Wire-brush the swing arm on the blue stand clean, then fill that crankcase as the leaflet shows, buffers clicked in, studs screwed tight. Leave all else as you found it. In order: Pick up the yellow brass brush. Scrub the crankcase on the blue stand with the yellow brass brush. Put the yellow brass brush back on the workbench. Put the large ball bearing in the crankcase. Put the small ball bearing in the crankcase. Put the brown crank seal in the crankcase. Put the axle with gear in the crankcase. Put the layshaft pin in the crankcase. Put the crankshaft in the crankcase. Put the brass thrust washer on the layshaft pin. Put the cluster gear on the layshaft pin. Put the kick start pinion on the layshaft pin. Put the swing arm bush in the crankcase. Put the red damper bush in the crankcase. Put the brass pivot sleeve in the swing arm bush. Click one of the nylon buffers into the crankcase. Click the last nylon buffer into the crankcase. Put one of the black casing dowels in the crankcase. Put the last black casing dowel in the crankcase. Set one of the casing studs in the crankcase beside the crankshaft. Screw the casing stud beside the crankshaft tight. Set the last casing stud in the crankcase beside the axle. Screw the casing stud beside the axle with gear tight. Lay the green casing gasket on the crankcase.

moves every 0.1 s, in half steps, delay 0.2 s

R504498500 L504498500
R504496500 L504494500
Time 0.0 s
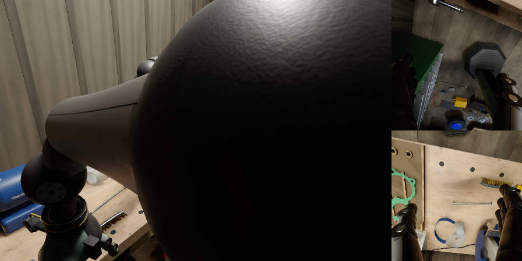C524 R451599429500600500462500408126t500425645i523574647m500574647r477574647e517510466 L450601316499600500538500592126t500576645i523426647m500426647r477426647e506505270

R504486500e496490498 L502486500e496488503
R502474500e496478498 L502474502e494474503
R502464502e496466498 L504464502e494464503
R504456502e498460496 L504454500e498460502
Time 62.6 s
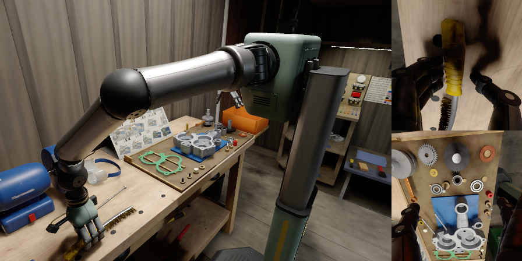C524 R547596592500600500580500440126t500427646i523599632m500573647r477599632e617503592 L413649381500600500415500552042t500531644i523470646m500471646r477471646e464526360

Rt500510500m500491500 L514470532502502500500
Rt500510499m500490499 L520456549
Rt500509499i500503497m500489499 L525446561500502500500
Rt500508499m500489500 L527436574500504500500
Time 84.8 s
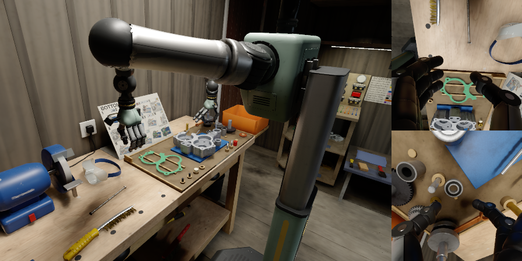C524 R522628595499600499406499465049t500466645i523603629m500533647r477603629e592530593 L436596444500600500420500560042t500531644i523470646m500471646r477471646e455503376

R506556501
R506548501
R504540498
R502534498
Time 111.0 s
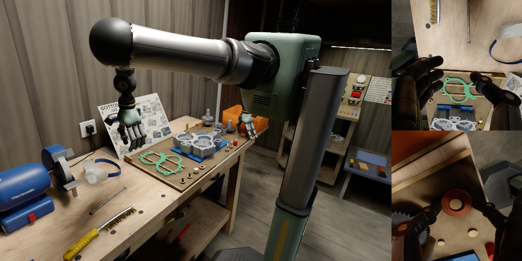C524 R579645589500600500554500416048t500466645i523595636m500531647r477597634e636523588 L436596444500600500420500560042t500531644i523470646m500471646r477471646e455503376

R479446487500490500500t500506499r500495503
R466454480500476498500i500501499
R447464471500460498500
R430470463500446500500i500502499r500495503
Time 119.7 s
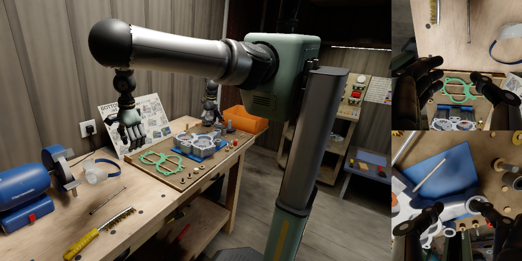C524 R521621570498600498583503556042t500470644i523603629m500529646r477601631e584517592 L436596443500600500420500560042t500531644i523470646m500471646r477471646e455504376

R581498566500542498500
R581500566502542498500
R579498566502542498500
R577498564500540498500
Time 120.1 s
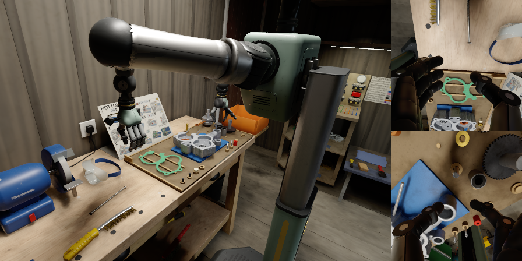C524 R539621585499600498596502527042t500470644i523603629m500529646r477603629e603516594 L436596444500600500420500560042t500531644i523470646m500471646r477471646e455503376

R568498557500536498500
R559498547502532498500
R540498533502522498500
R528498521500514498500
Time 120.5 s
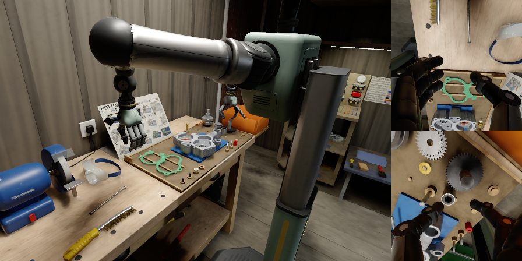C524 R554620599500600499600500498042t500470644i523603629m500529646r477603629e620517593 L436596444500600500420500560042t500531644i523470646m500471646r477471646e455503376

R515498510
R504498500500502500500
hold
hold
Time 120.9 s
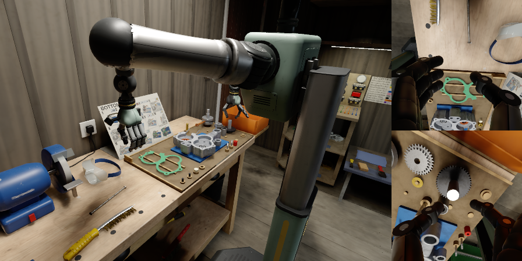C524 R559620603500600499599500488042t500470644i523603629m500529646r477603629e625517592 L436596444500600500420500560042t500531644i523470646m500471646r477471646e455503376

hold
hold
R500498498
R498498498
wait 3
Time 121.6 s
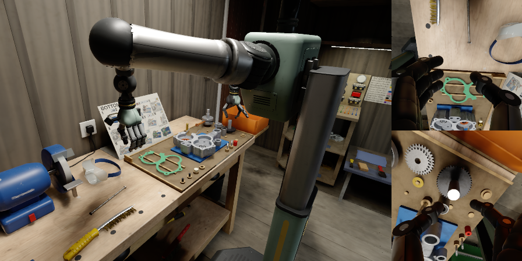C524 R559620603500600499599500488042t500470644i523603629m500529646r477603629e625517592 L436596444500600500420500560042t500531644i523470646m500471646r477471646e455503376

R502512504502500500500
R499524510
R499528508
R500528504e483502504
R504526500
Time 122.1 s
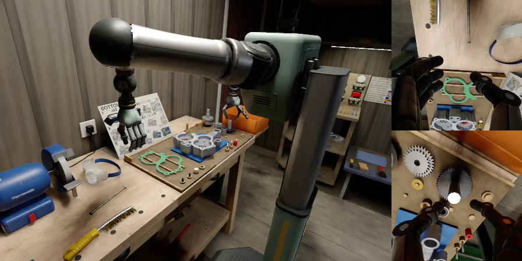C524 R558624604500600500599500488042t500470644i523603629m500529646r477603629e623519592 L436596444500600500420500560042t500531644i523470646m500471646r477471646e455503376

R502522498
R502512496
hold
hold
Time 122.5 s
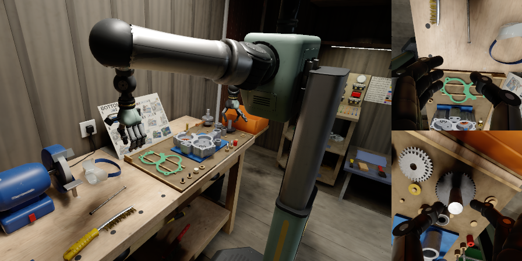C524 R558629604500600500599500488042t500470644i523603629m500529646r477603629e621519593 L436596444500600500420500560042t500531644i523470646m500471646r477471646e455504376

Rt500501500m500499500
Rt500504500m500495500
hold
Rt500504500
Rt500504500m500496500
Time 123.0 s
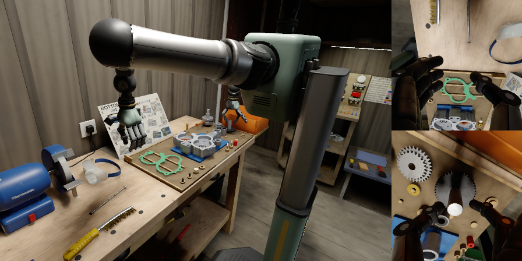C524 R558629604500600500599500488038t500471644i523603629m500527646r477603629e621519593 L436596444500600500420500560042t500531644i523470646m500471646r477471646e455504376

Rt500504500m500496500
Rm500496500
Rt500504500m500496500
Rm500496500
Rt500499500m500496500
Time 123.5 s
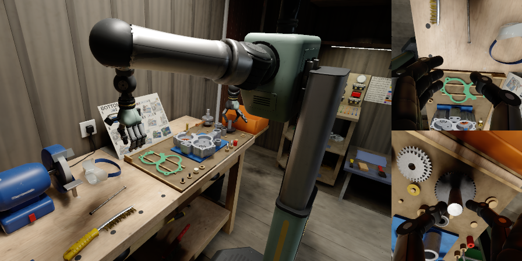C524 R559629604500600500599500488027t500476644i523603629m500521646r477603629e621519593 L436596444500600500420500560042t500531644i523470646m500471646r477471646e455504376

Rm500496500
Rt500498500m500496500
Rm500495500
Rt500506499i500499501m500491497r500499501
Rt500518494i500495505m500475487r500495504
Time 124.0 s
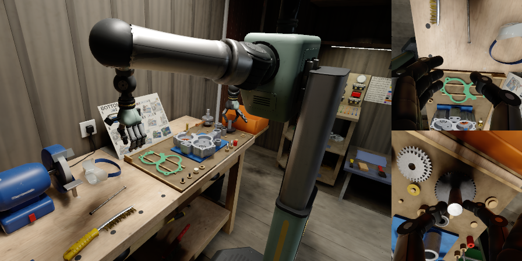C524 R559629604500600500599500488023t500475645i523603629m500516647r477603629e621519593 L436596444500600500420500560042t500531644i523470646m500471646r477471646e455504376

Rt500529487i500494505m500461475r500494505
Rt500530485i500494505m500459471r500494505
R500486498t500530485i500494505m500458471r500494505
R500474498i500494505r500494505
R500464498i500493505r500493505
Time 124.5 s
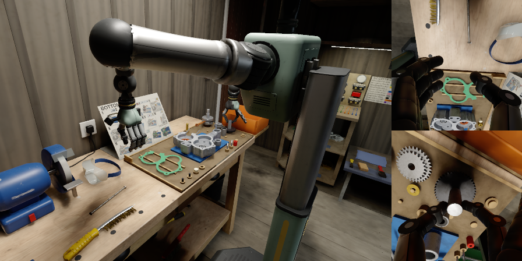C524 R559630604500600500599500488018t500479644i523597634m500514646r477598633e621519593 L436596444500600500420500560042t500531644i523470646m500471646r477471646e455504376

R498458496r500493505
R494442487
R487432474i500496502r500496503
R472440450i500495503r500498501
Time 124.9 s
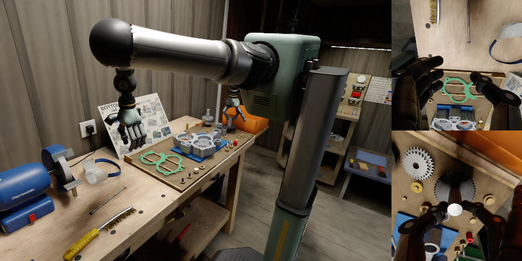C524 R559624604500600500599500488018t500479644i523590639m500514646r477590639e623518592 L436596444500600500420500560042t500531644i523470646m500471646r477471646e455504376

R459452424i500495503r500500499
R448460411i500495503
R447466407e437484508
R447472405e424474509 Le500498504
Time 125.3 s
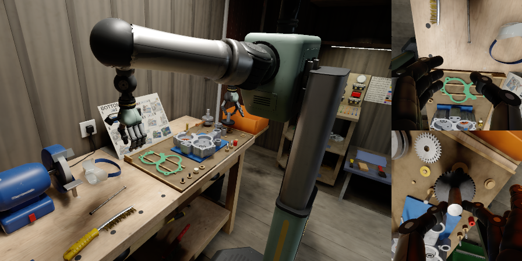C524 R553613595500600500599500488018t500479644i523585642m500514646r477585642e621515593 L436596444500600500420500560042t500531644i523470646m500471646r477471646e455504376

R447472405e415466504
R449476407e411478499
R447480405e404474494
R449488403e393472485
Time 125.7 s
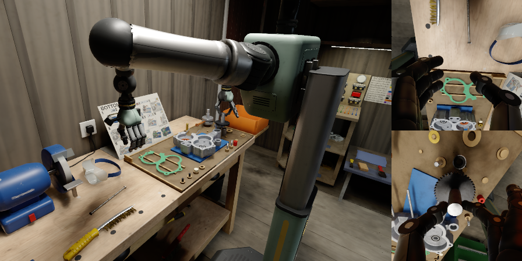C524 R541607575500600500599500488018t500479644i523582644m500514646r477583643e607510594 L436596444500600500420500560042t500531644i523470646m500471646r477471646e455503376

R447490407e394480479
R449496407498500500500e394494473
R447502405e391504465
R447504407e396508459
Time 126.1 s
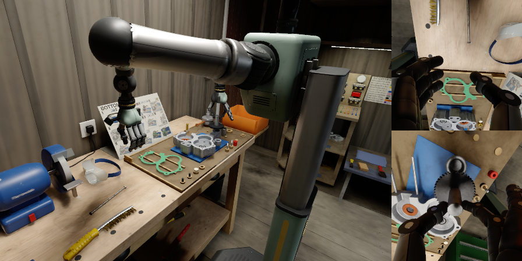C524 R529605554500600500599500488018t500479644i523582644m500514646r477583643e585505592 L436596444500600500420500560042t500531644i523470646m500471646r477471646e455503376

R451506409e401512454
R456504418e413510453 Le498502504
R462506431e429512455
R472512448e446518461
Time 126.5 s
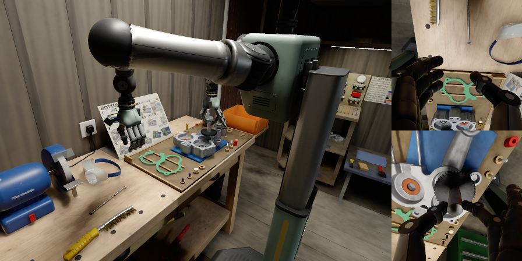C524 R517607533501600499599499488018t500479644i523582644m500514646r477583643e562507584 L436596443500600500420500560042t500531644i523470646m500471646r477471646e455503376

R482516466e463518471
R494522483e480514485
R500522496
R504514500
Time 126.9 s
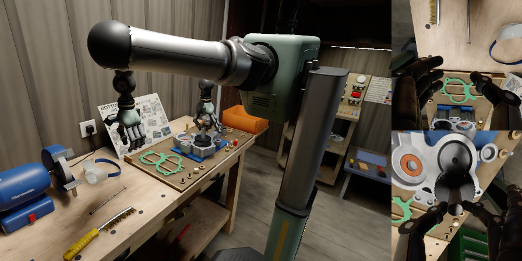C524 R510611521501600499599499488018t500479644i523582644m500514646r477583643e550510576 L436596443500600500420500560042t500531644i523470646m500471646r477471646e455504376

R504502500502500500500
hold
hold
hold
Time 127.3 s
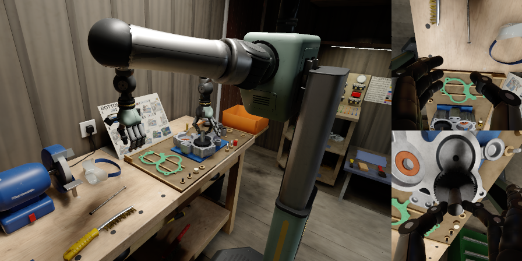C524 R509615520501600499599499488018t500479644i523582644m500514646r477583643e548512575 L436596444500600500420500560042t500531644i523470646m500471646r477471646e455503376

hold
R506494503
hold
hold
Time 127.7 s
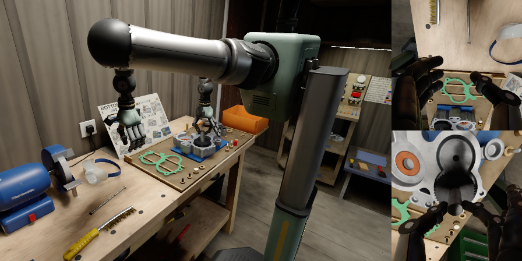C524 R509615520501600500599499488018t500479644i523582644m500514646r477583643e548512575 L436596443500600500420500560042t500531644i523470646m500471646r477471646e455503376

hold
hold
R504498500498500500500
R506502503
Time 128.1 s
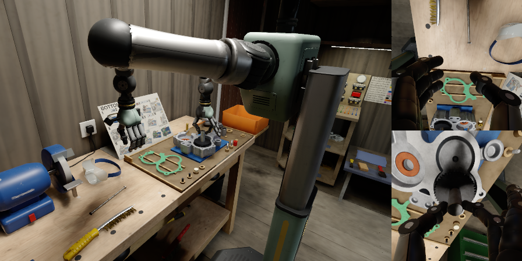C524 R510615521501600500599499488018t500479644i523582644m500514646r477583643e548512575 L436596443500600500420500560042t500531644i523470646m500471646r477471646e455503376

R508502503500500498500
R506502503
R504502500
R504502498
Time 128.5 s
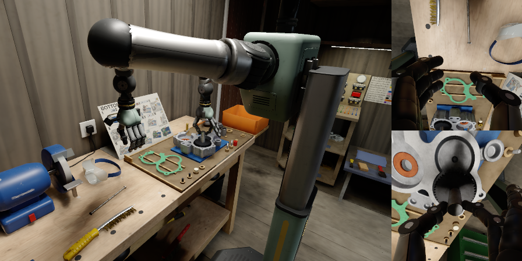C524 R510616521502600499599498488018t500479644i523582644m500514646r477583643e549513575 L436596443500600500420500560042t500531644i523470646m500471646r477471646e455503376

R502502498
R502504500
R504504500
R504504500
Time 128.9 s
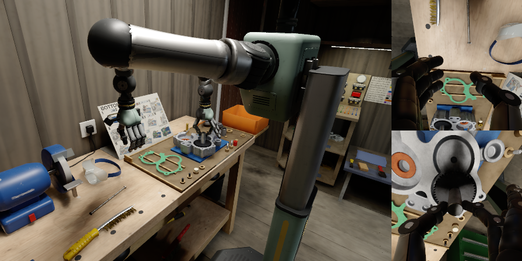C524 R510618521502600499599498488018t500479644i523582644m500514646r477583643e548514575 L436596443500600500420500560042t500531644i523470646m500471646r477471646e455503376

R504504500
R504502500
R504498498
R504496498
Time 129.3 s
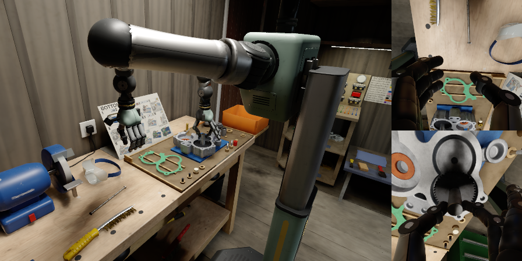C524 R510620521502600499599498488018t500479644i523582644m500514646r477583643e548516575 L436596443500600500420500560042t500531644i523470646m500471646r477471646e455503376

hold
hold
R504500500t500516494m500477489r500503498
Rt500499500m500499500r500501500
Rm500501500
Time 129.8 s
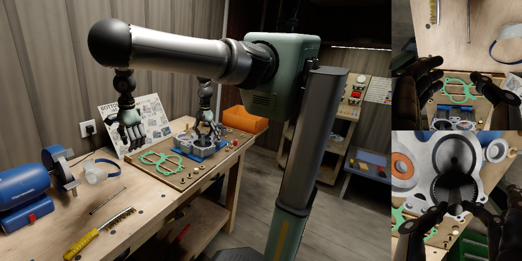C524 R510621521502600499599498488018t500479644i523582644m500514646r477583643e548516575 L436596443500600500420500560042t500531644i523470646m500471646r477471646e455503376

hold
Rt500500499
Rt500499500i500501499m500501500
Rt500495500i500505497m500506500r500504497
Rt500491501i500512493m500512500r500511493
Rt500491501i500513491m500510500r500514490
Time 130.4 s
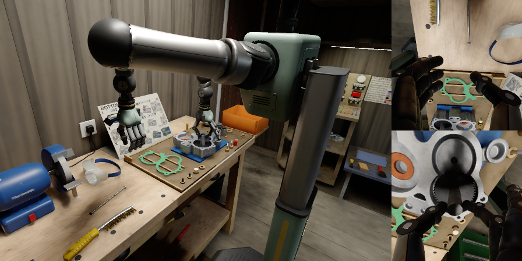C524 R510621521502600499599498488023t500476644i523582644m500517646r477584643e548516575 L436596443500600500420500560042t500531644i523470646m500471646r477471646e455503376

Rt500496501i500511492r500513490
Ri500505496m500502500r500509493
Rt500502500i500505496r500506495
R502494500t500503500
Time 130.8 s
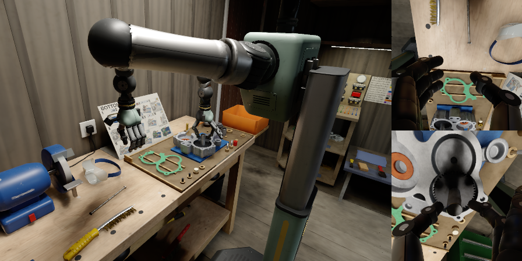C524 R510621521502600499599498488041t500468645i523593637m500527646r477596635e548516575 L436596443500600500420500560042t500531644i523470646m500471646r477471646e455503376

R502484500i500504496
R504474500i500504497r500501499
R504466500
R502466500i500503497
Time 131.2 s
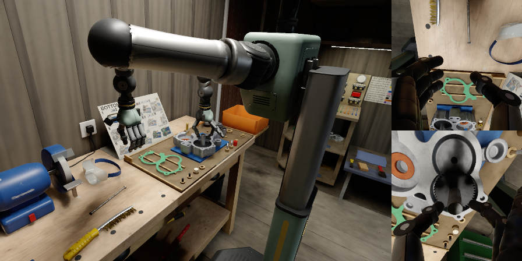C524 R510619521502600499599498488039t500471645i523595635m500527646r477601630e548514575 L436596443500600500420500560042t500531644i523470646m500471646r477471646e455503376

R502474500i500504497
R504484500i500504496r500502498
R502492500i500503498
R502496500i500504496
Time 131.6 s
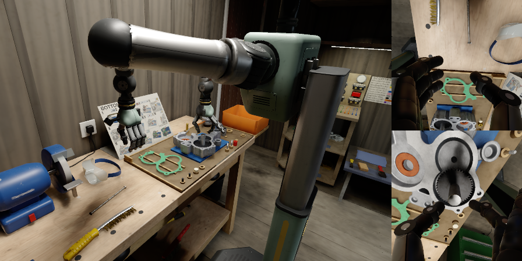C524 R510613521502600499599498488038t500471645i523597634m500527646r477601631e549511575 L436596443500600500420500560042t500531644i523470646m500471646r477471646e455503376

hold
Ri500504496
R507498509t500504500m500497500r500502498
R513496526t500505500m500496500
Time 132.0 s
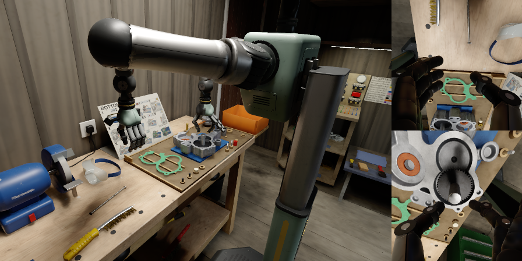C524 R510612521502600499599498488038t500471645i523600632m500527646r477601631e549511575 L436596443500600500420500560042t500531644i523470646m500471646r477471646e455503376

R520496549
R528494570t500503499m500496499r500502498
R534496587t500512496i500497503m500482494r500499500
R539500597t500501500i500501500m500499500r500502498
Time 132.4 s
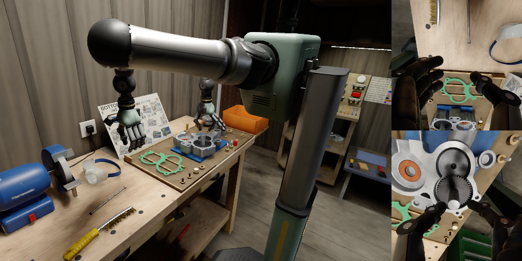C524 R512612526502600499599498488032t500475645i523602629m500524646r477601631e554510579 L436596443500600501420500560042t500531644i523470646m500471646r477471646e455503376

R540504604500500502500t500507498i500498502m500491498r500501499e586494539
R538506601t500496502i500501499m500508503r500504496e583492532
R540512604
R538516601i500504497r500503498
